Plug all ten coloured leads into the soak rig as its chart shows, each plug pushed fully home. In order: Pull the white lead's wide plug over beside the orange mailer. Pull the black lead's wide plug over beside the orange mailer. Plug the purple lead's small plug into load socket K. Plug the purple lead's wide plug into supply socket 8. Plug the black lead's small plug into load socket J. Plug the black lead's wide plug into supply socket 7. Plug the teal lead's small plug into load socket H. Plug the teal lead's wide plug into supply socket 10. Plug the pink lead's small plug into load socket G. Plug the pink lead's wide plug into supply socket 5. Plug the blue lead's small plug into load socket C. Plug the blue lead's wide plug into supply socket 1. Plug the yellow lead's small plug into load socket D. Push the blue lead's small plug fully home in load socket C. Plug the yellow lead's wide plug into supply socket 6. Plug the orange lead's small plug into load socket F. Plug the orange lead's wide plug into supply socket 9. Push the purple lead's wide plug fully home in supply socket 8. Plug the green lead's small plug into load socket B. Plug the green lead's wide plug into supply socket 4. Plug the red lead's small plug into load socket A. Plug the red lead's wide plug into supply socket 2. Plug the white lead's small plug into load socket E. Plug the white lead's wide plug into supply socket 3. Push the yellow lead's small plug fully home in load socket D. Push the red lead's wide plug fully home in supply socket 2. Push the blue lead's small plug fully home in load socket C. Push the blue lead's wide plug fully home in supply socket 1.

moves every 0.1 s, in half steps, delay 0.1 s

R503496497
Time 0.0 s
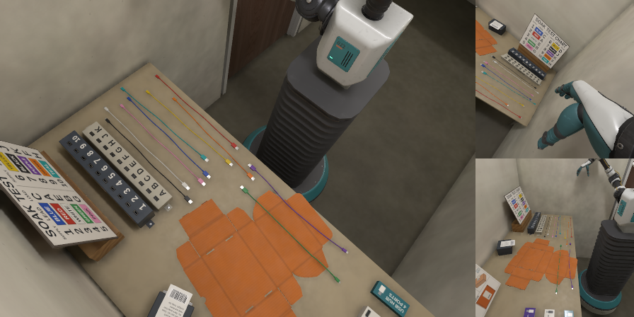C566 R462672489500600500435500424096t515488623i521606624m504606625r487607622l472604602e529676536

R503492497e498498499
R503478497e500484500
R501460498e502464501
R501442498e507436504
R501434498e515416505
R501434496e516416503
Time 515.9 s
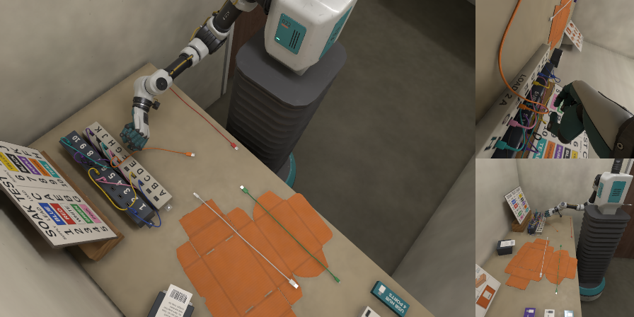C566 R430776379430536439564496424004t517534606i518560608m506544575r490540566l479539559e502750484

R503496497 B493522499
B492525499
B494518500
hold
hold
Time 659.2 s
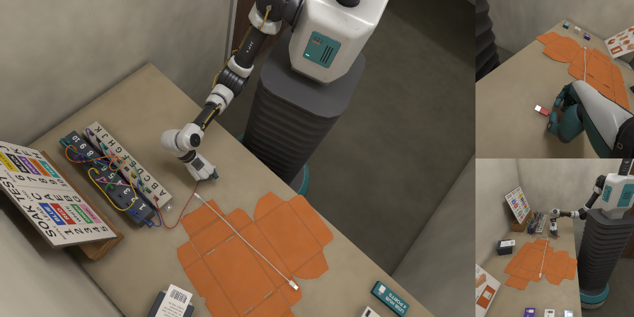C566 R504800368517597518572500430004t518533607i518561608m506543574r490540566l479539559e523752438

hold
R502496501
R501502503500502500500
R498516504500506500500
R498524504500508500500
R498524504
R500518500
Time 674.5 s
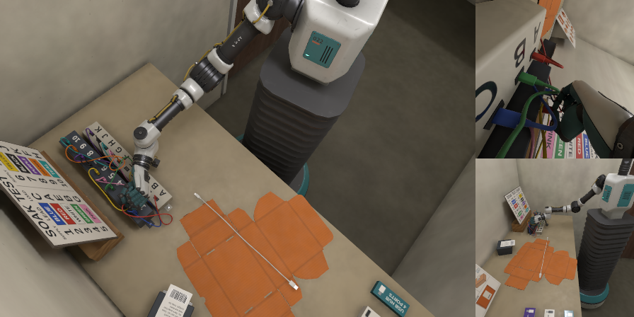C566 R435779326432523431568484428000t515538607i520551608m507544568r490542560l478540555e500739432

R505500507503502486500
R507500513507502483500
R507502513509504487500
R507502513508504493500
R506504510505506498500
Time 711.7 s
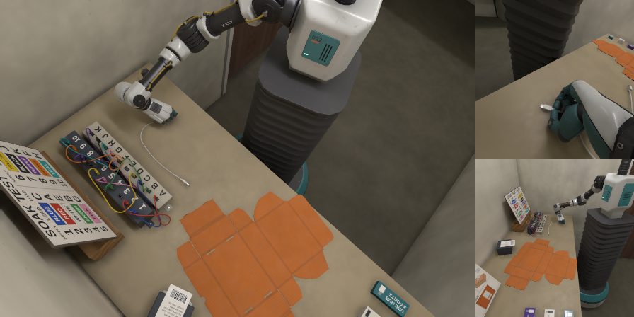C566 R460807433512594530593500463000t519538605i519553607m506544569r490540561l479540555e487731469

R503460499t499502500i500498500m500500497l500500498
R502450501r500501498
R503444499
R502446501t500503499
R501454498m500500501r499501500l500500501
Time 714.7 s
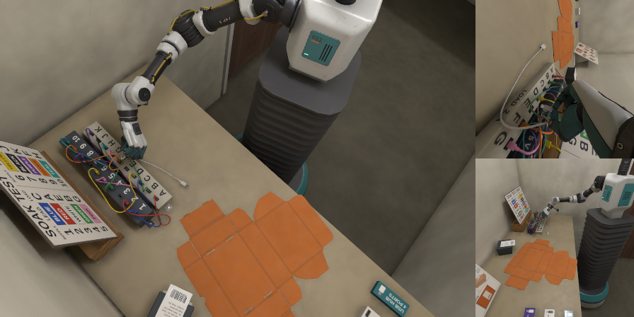C566 R431780369452571448577505436000t517538607i519552608m507545563r490543556l478541551e483726470

R479544473497502505500
R493536477
R500520488500498500500
Rt501505497i501495497
R503498499t501503498i501497498m500500501r500499500l501500501
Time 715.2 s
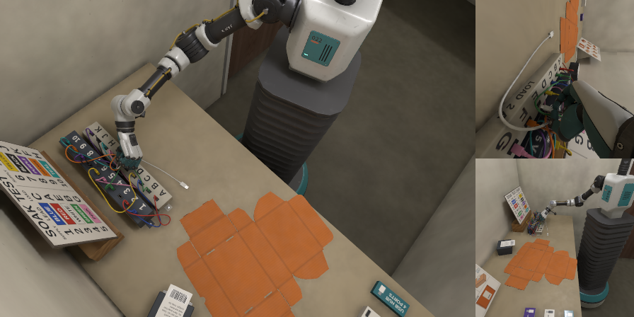C566 R427789364449568446576506435000t517539607i519552608m507545563r490543556l478541551e487733459

Rm500499502r500499501
Rr500499502l501499502
Rm500499502r500499502
hold
hold
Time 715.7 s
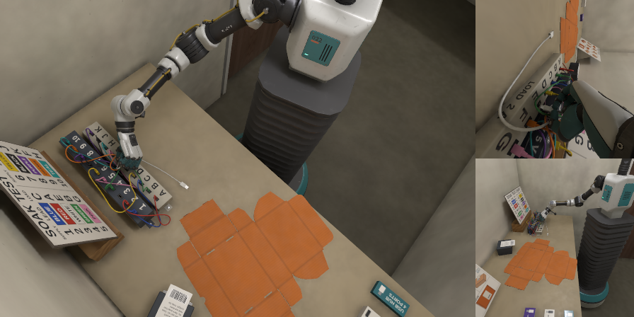C566 R427789364449568446576506435000t517538607i520552608m507544565r490542558l478540553e487733458

hold
R503496502
hold
hold
R502496501
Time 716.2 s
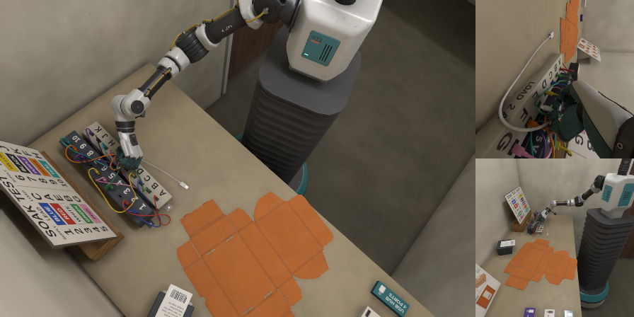C566 R428789364449568446576506435000t517538607i520552608m507544566r490542559l478540553e487733459

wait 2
R504500498492506505500
R506502494486512510500
R507506493481516514500
R505504492483516515500
R503504492
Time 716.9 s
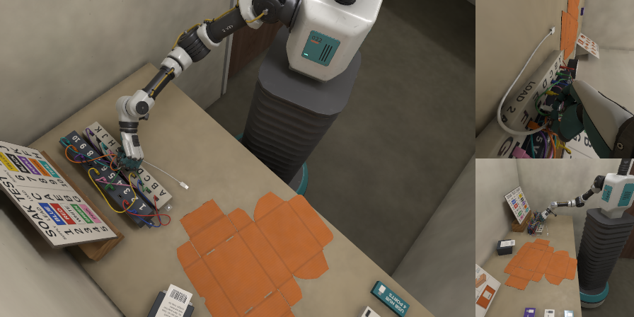C566 R427790363443561445572505431000t517538606i520552608m507544566r490542559l478540553e489734461

R503502492495504504500
R502502494
hold
R503500495m500500501r500500501l500500501
R503500495t500505498i500496498
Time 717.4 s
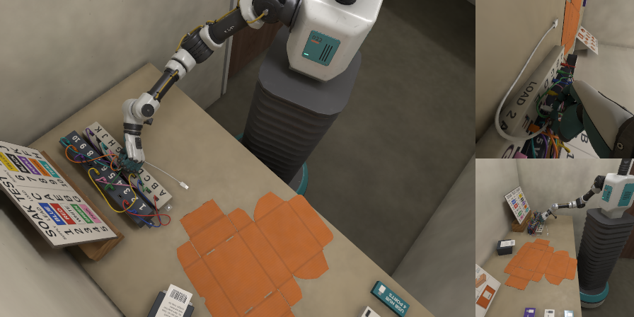C566 R427791362438556445568504427000t517538606i520552608m507544566r490542559l478540553e491736461

Ri501495497m500501499r500501499l500501499
Rt501506497m500501498r500501498
Rt501507497i501494497m500501497r500501497
Rt501508496l500501499
R503500499l500501499
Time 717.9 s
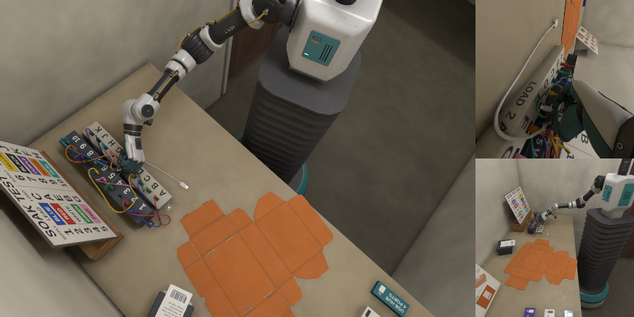C566 R427791361438556445568504427000t517538607i520552608m507545565r490543557l478541552e491736461

Rm500500499
hold
hold
R503496499
hold
R502494501
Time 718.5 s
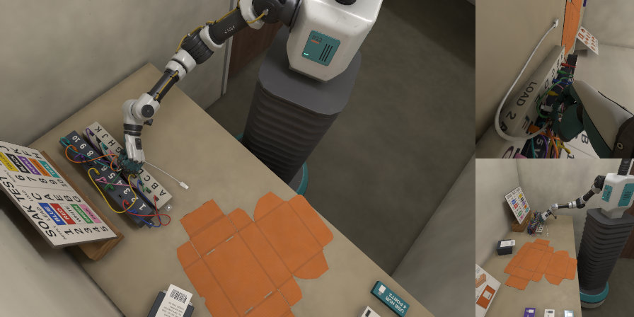C566 R427791362438556445569504427000t517538607i519551608m507545563r490543556l478542551e491736461

Rt501507497
Rt501505498i500497498
R501496498499502502500t501504498m500500502r500500501l501499501
Ri501497498r500499502
Rm500499503l501499502
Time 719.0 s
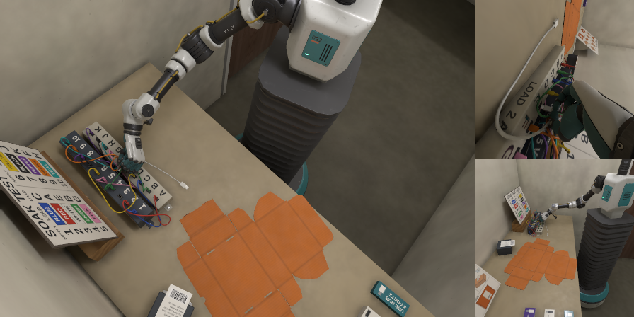C566 R427791362438556445568504427000t517538607i519552608m507545563r490543557l478542551e491736461

R503496499500500500500
hold
hold
R503500499499504502500
R503500499496508502500
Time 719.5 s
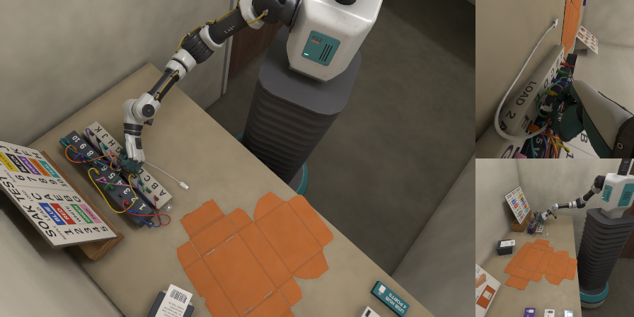C566 R427790362438556445568504427000t517538607i520552608m507544566r490542558l479541553e491736461

R503500499495510504500m500500501r500500501
R503500499t501505498i500496498
R504502498498504503500t501506497i500495497m500501499r500500499l500500499
R502502497498504503500m500501498r500501498
Rt501507496i501494497m500500497l500501498
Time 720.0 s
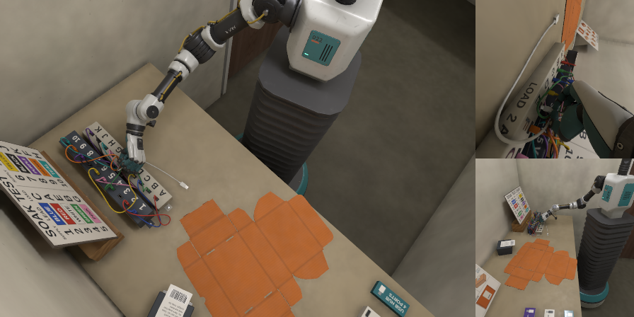C566 R427791362434553447564503424000t517538607i519552608m507544566r490542559l479541553e493738462

R503498499499502502500t502508496m500500498r500501498
R503498499499500502500
Ri501494496m500501499
hold
hold
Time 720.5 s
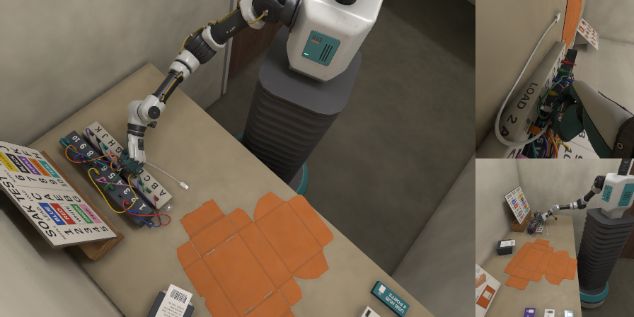C566 R427791362433551447563503423000t517538607i519551608m507545563r490543556l478542551e493738463

hold
R502498497
hold
hold
R502498497t502505497i501496498m500499501r499500500
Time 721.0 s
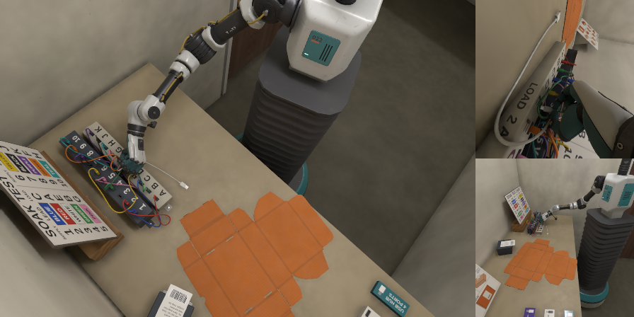C566 R427791362433551447563503423000t517538607i519551608m507545563r490543556l478542551e493738462

Rm500499502r500499502l501499501
R502500497
R502500497m500500502r500499502l501499502
hold
hold
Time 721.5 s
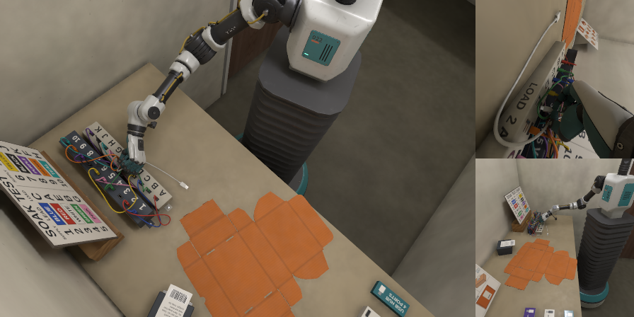C566 R427791361433551447563503423000t517538607i519551608m507544565r490542558l479541553e494738462

R503500499495498504500
R504500500488498507500
R505502503482498510500
R506502506482498510500m500500501r500500501l500500501
R504500505488498507500
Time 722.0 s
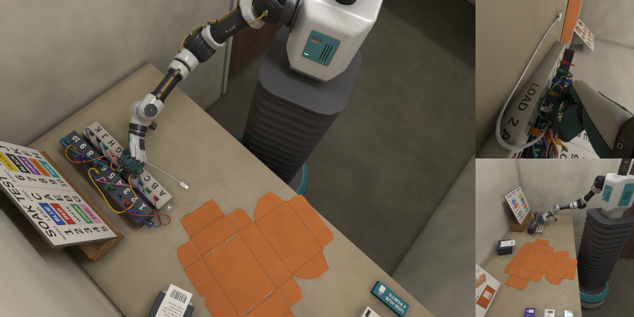C566 R428791362431544442564499423000t517538607i519551608m507544566r490542559l479541553e493738463

hold
R502500501499500502500
hold
hold
hold
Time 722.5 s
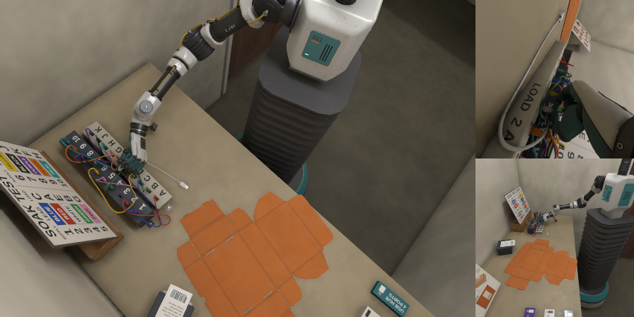C566 R428791362431540440565498424000t516538607i519551608m507544567r490542560l478541554e492736465

R503500499508502491500
R503498499515504481500
R502496497521506475500
R501496498521506475500
hold
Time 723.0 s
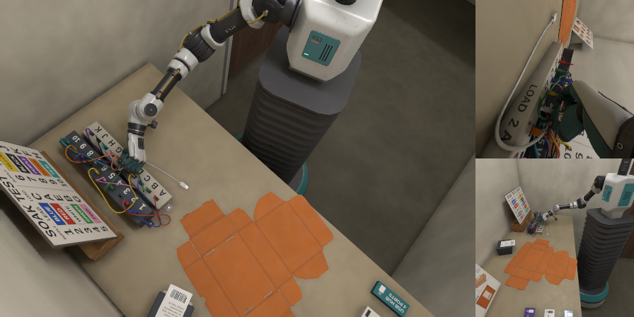C566 R428791362435553445563497422000t516538607i520551608m507544567r490542560l478541554e492737464

R503496499505502492500t502507496i501495497r500500499l500500499
Rm500500499r500500498
hold
Rt502508496i500494497m500500497r500501498l500501498
hold
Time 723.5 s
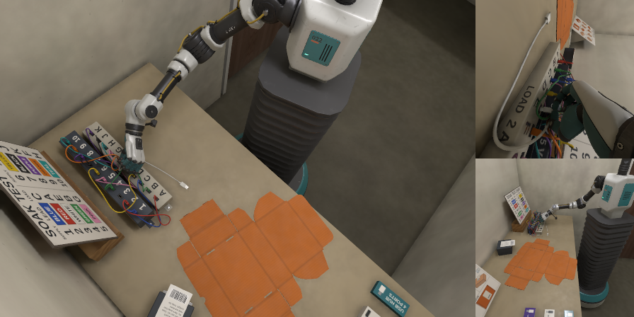C566 R428791362437559448562497421000t516538607i520551608m507544566r490542558l478541553e492737462

hold
R503498499t503507496i501495497m500501499r500501498
Rl500500499
R503496499498502496500t503506497
R503496499494504494500t503507496
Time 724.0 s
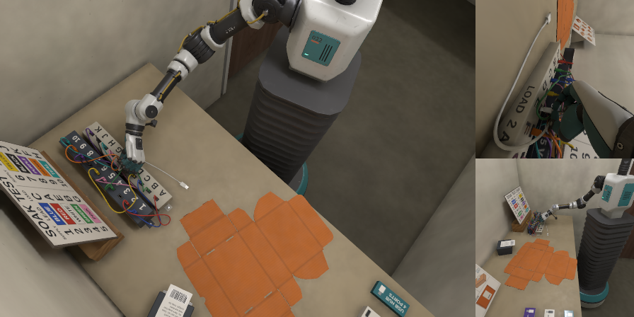C566 R428791362437558448562497421000t516538607i519551608m507545563r490543556l478542551e492737462

R503496499493504493500t503508496
R503496499494502494500i501494496
hold
hold
hold
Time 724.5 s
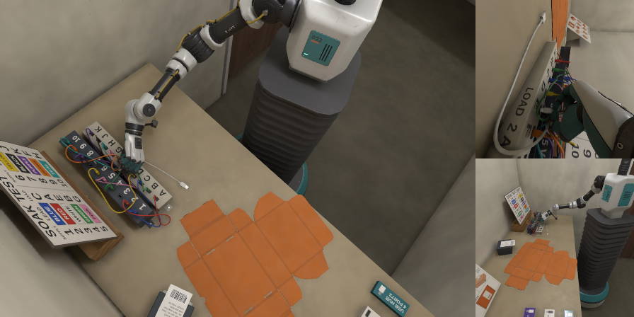C566 R428791362439559447560491421000t515538607i519551608m507545563r490543556l478541551e492737463

R504498500496508502500
R506498502492516505500
R508498503488522507500
R508498503488522507500
hold
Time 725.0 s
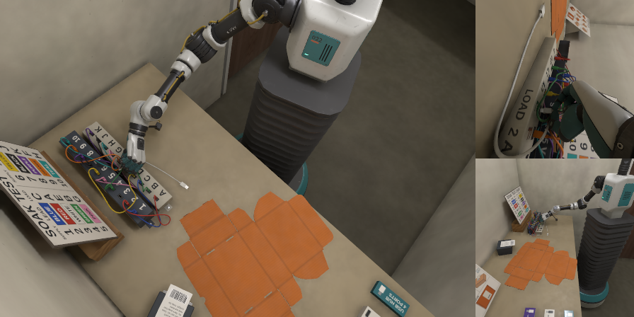C566 R428791362433555450553489416000t515538607i519551608m507545563r490543556l478541551e494739464

R504498500
hold
R503498499500502500500
hold
R504498500
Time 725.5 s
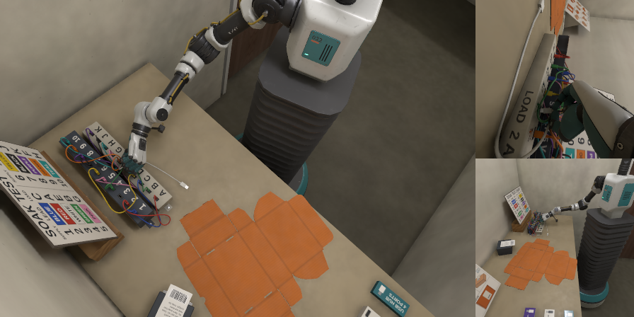C566 R428791363430553452549487414000t515538607i519551608m507545563r490543556l478541551e497740465

hold
R504498500497502498500
R502498501493504496500
R501500503490504494500
R501500506488504492500
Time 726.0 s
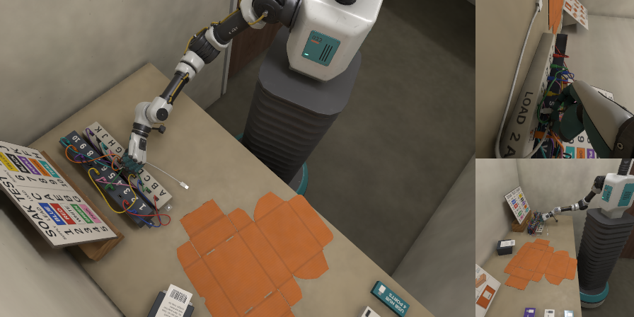C566 R428791363430552452547484413000t515538607i519551608m507545563r490543556l478541551e497741465

R502500504488504492500
hold
hold
hold
R505502503496500500500
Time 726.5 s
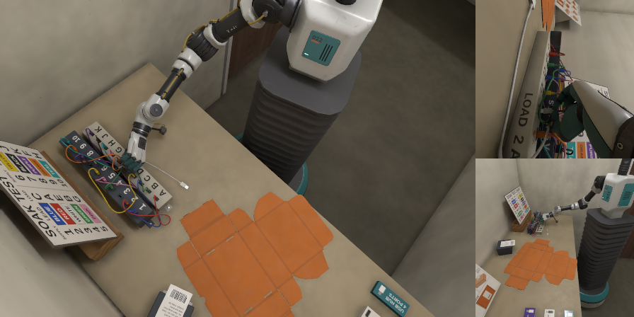C566 R427791363431552450545477414000t515538607i519551608m507545563r490543556l478541551e495739466

R506504506491500499500
R507506507487502499500
R506504506486502500500
R502500504490502501500
hold
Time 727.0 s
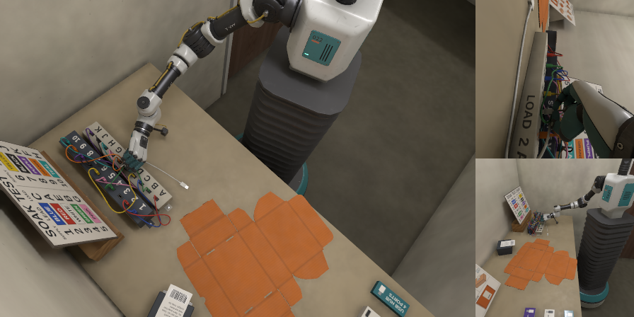C566 R428791364430547446544470416000t514538607i519552607m507545563r490543556l478541551e492736467

hold
hold
hold
R502502501508496510500t504509495i501492496
R502506501515494517500t505510494i502492495
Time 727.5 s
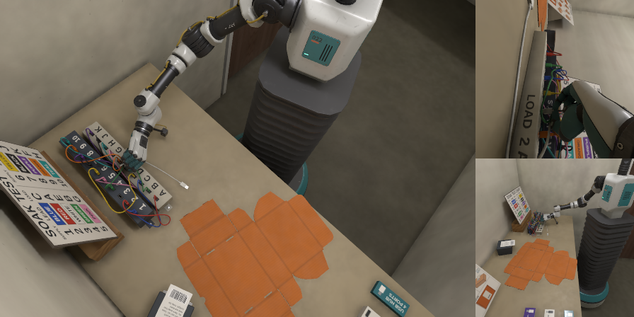C566 R428791364430547446544469416000t514538607i519552608m507545563r490543556l478541551e491736467

R502510504514494516500t504510494
R500516507509498508500
R498518506i502491495
R500522507
R499526509
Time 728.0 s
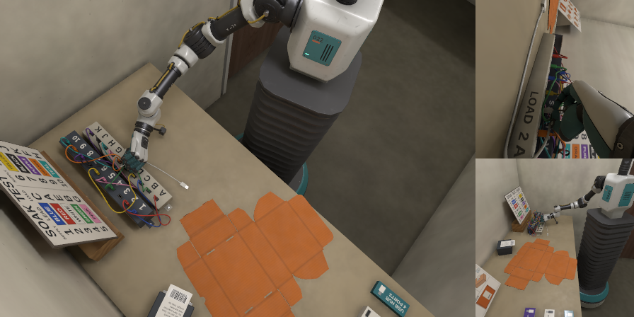C566 R428792364428544446549478416000t514540607i519552607m507545563r490543556l478541551e492736467

R500524507
R499526509
R501530510
hold
hold
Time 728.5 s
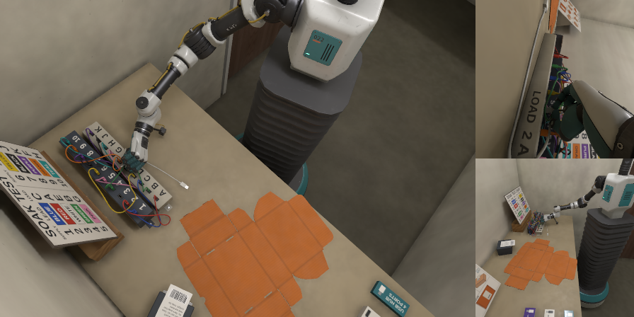C566 R428792365428543446550478416000t514540606i519553607m507545563r490543556l478541551e492736466

hold
R500522507503502499500
R501514506500500500500
R502506504
R503498502
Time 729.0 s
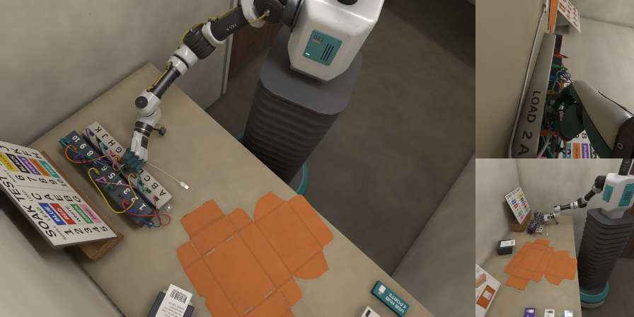C566 R428792365428543445550477416000t514540606i519553607m507545563r490543556l478541551e492736466

R503496502t504505496i501493497m500500502r500499502l501500501
Rt503500498i500500499m500499504r500498506l501498506
R506494502t503496499i499505500m499499506r500499506l501498505
R509492501i499506500m499499508r500498508l501498507
R512486503t502496501i499506501
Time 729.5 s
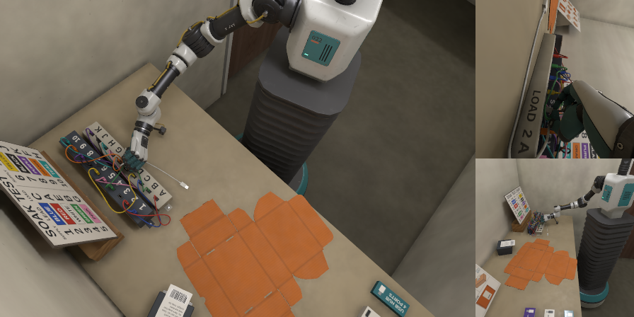C566 R428792365428544446550477416000t517538606i519555607m506544568r490542561l479539556e492736468

R514480504t501497501i499502501m500500505
R518472509m500500502
R521464508500500500500t501497500i500501499
R524464503502494494500t500499500i500501499m500500501
R526468493502486485500
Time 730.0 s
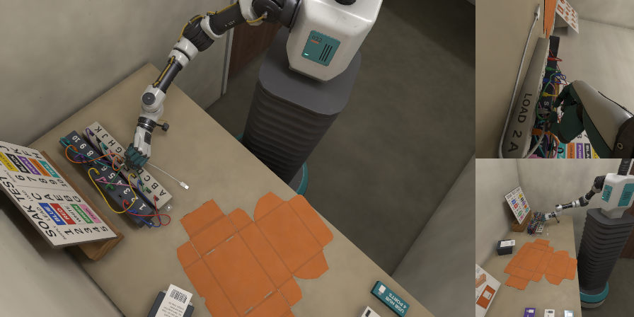C566 R432787367429544446550477416003t518533606i518560608m506544574r490540566l479539559e492734473

R524474489506484480500
R521478490508484479500
R520480494511488479500
R518480497516490479500
R515480502517494480500
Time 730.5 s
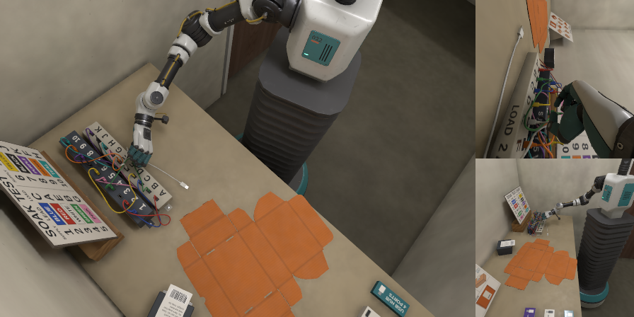C566 R437783366443557441555474421004t518534606i518560608m506544574r490540566l479539559e490731476

R510480506519498481500
R505480510521504482500
R501478513522508483500
R498476515521512485500
R498472518520514487500
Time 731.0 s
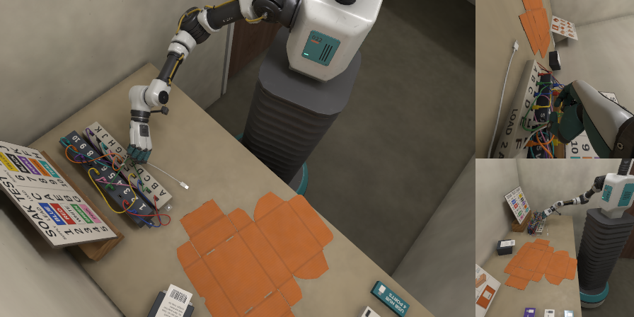C566 R438780368452574452551479417004t518534606i518560608m506544574r490540566l479539559e488729477

R504472524517516487500
R513476527513518487500
R529492518508522479500
R539512506507524471500
R546524494504526467500
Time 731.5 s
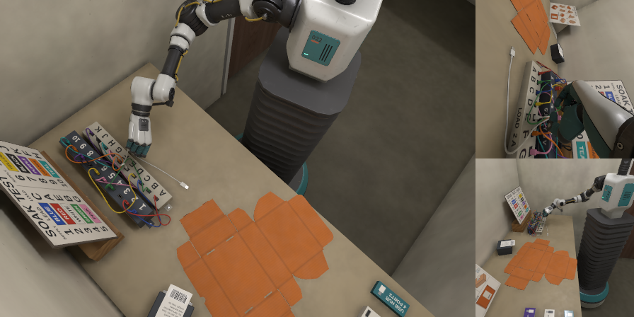C566 R441776374457584468536483408004t518534606i518560608m506544574r490540566l479539559e486724481

R544526487504528467500
R544526483504528467500
R543526480504530467500
R543522480505530470500
R543520480505530470500
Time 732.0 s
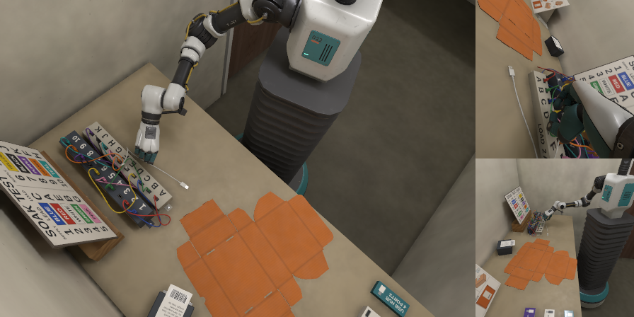C566 R451783372475594479510480402004t518534606i518560608m506544574r490540566l479539559e494735477

R544518479504530472500
R546516477502530471500
R544514476504532472500
R545510474504532472500
R545508474504532472500
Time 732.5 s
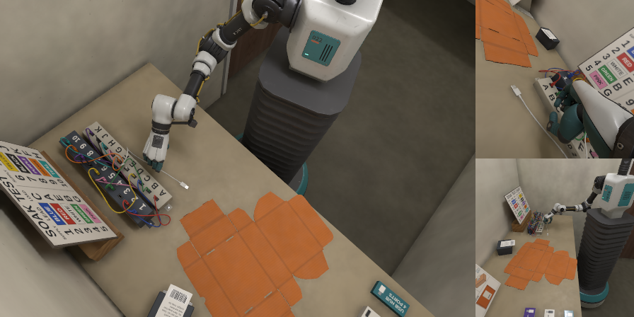C566 R462788367494599485481484403004t518534606i518560608m506544574r490540566l479539559e505745469

R545508474504532472500
R543506473503534473500
R543506473504534474500
R544516471504532474500
R542528472503530476500
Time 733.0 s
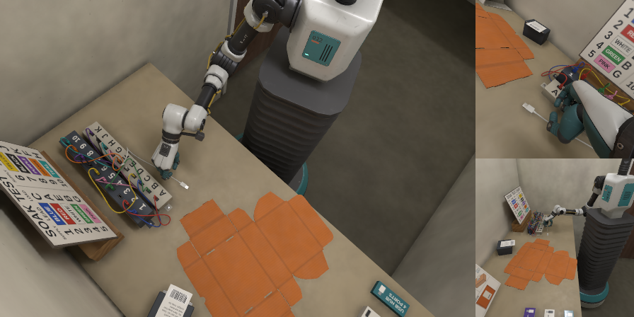C566 R472790361513598487453494412004t518534606i518560608m506544574r490540566l479539559e516751459

R528548482502520485500
R514552492500510493500
R504540500
hold
hold
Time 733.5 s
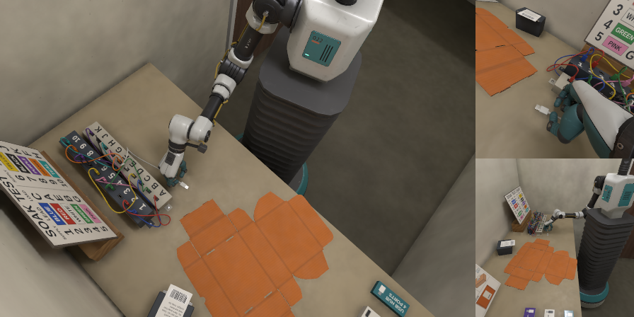C566 R477800358521597486443500418004t518534606i518560608m506544574r490540566l479539559e524754453

hold
hold
R502506497
R502516497502500501500
R502522497
R502522497
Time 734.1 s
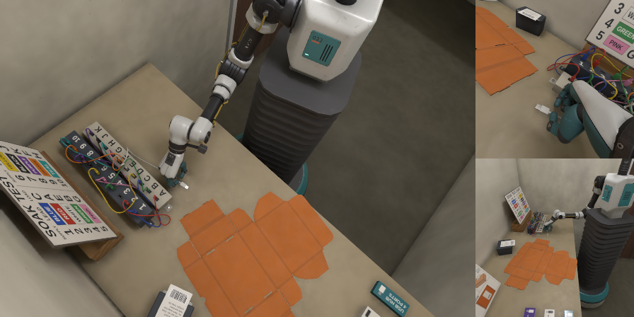C566 R477801358520597486443500418004t518534606i518560608m506544574r490540566l479539559e524754452

R502520497
R501518498499500502500
R503514499
R502512501
R503508499
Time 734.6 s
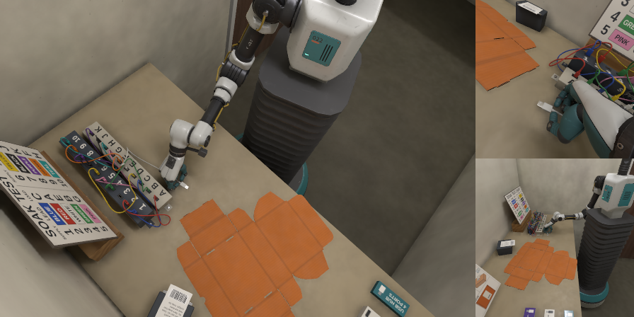C566 R477807357520597486443500418004t518534606i518560608m506544574r490540566l479539559e525755451

R502506501
R502506501
hold
Rt499499501
Rt499504501i500496501
hold
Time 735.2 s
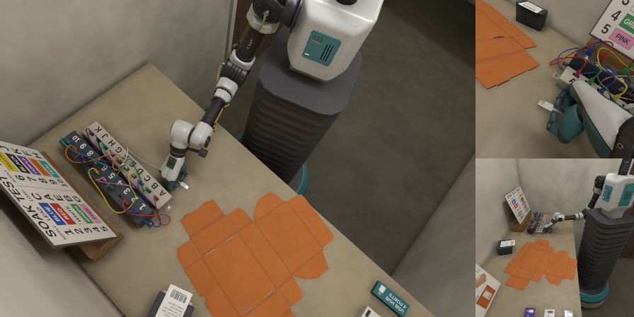C566 R477808357519597486443499418003t518534606i518560607m506544574r490540566l479539559e526755451

Ri500496501
Ri501495500
R502506501t500499499i500498499
Rt500502498i501496498m500500498r500500499l500501499
Rt500504497i501495497m500500497r500500497l500500497
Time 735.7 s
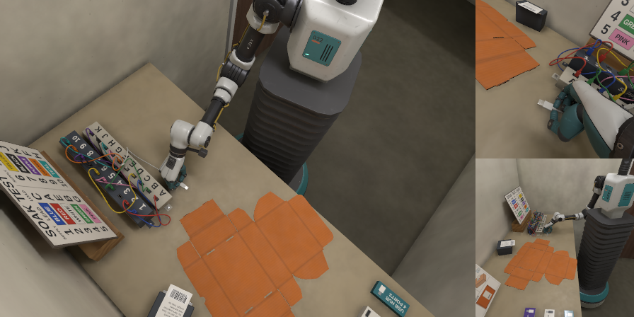C566 R477807357519597486443499418000t518537606i519556608m506544574r490540566l479539559e525755451

Ri501495498m500500497l501500497
Rt500502500i500498500m500500497r500500497l501500497
R504496500t500502500i500498500m500500497r500500497l501501498
R504490500t500503499i500497499m500500497l500500498
R503482499t500504499i500496499m500500497r500500497l500500498
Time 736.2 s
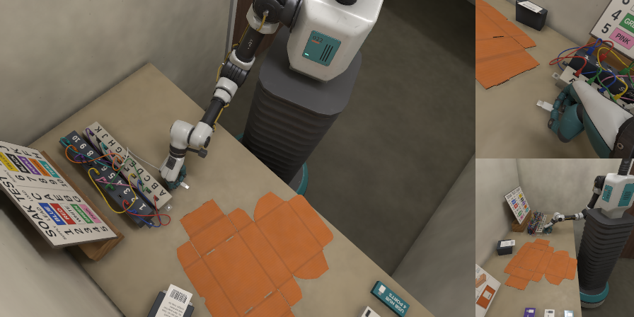C566 R477808357519597486443500418000t518538605i519553606m506544570r490540562l479539556e525755451

R501474498m500500497l500500498
R502464501t500502500i500498500m500500497r500501498
R503456499r499501499l500501499
R503448499r499502500l500501500
R503444499m500500501
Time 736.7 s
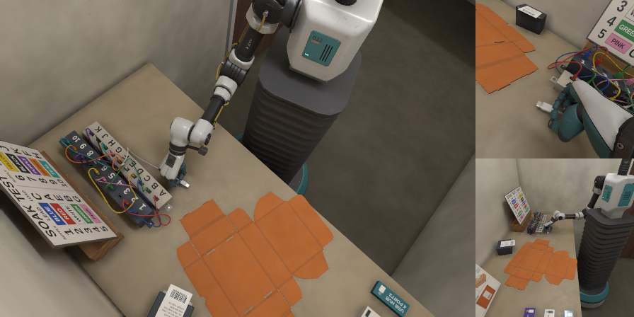C566 R477802357519597486443500418000t518538606i519553608m506544566r490541559l479540553e525754452

R500450500t500503499l500500501
R500462500
R501478498
hold
hold
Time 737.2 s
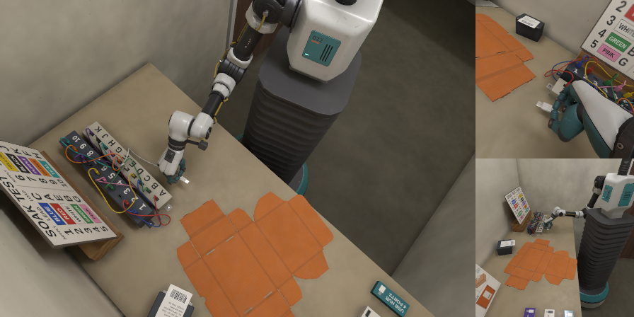C566 R477792357519597486443500418000t518539606i519553608m506544566r490542559l478540554e523754453

R503498499
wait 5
R501498498
hold
hold
hold
